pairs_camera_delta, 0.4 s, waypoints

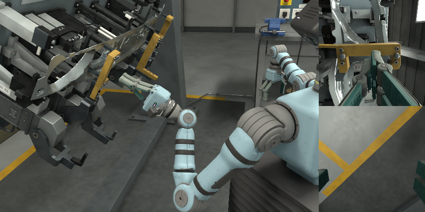R 571 -48 1483, 5 90 43, -88 24 -41, 120. L -109 -82 928, -83 -55 -8, 50 -69 -52, 0. Camera 1373, -5 -90 -43

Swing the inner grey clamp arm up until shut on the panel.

R: position x=+0 y=+0 z=+0 | L: position x=+7 y=+106 z=+110 rotation rx=-2.4 ry=+3.5 rz=-3.3
